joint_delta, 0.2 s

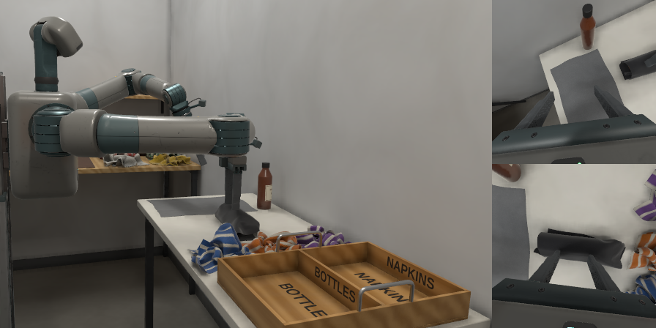R joints 91 30 -90 101 -89 91 -104, 600 -118 75, 0 0 -100, -8 -100 1, 70. L joints 115 42 -106 124 81 -77 68, 593 184 180, 43 0 -90, -24 -97 -11, 100. Torso joints 604. Base. Camera 32 -1506 445, 40 90 -16, 92 -40 4

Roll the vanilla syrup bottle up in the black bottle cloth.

R498501499501498498500500 B500500500
